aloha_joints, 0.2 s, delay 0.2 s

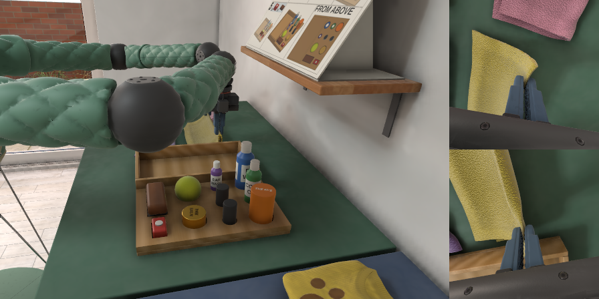R joints 93 24 -93 90 -87 88 -23, 822 21 68, -1 0 -100, 100 0 -1, 5. L joints 81 42 -76 98 84 -99 -35, 821 200 69, 0 0 -100, 100 1 0, 5. Torso joints 521. Base. Camera 587 -893 460, 24 86 -44, 97 -25 4
[1.415, 0.734, -1.325, 1.704, 1.467, -1.722, -0.615, 0.04, 1.627, 0.410, -1.622, 1.574, -1.518, 1.537, -0.408, 0.04, 0.521, 0.000, 0.000, 0.000]

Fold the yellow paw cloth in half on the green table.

[1.395, 0.708, -1.336, 1.641, 1.435, -1.694, -0.655, 0.00, 1.602, 0.388, -1.633, 1.509, -1.541, 1.515, -0.451, 0.00, 0.521, 0.000, 0.000, 0.000]
